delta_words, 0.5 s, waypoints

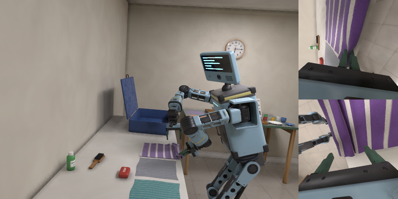R 241 578 1684, 12 99 -1, -99 12 8, 95. L 280 643 1501, -81 59 5, 59 81 -4, 8. Base. Camera 662, 1 16 99, 100 -6 0

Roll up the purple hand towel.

R right 40 down 6 near 5 tipaway 2 tipleft 20 L right 0 tipaway 0 close 8 B500500500
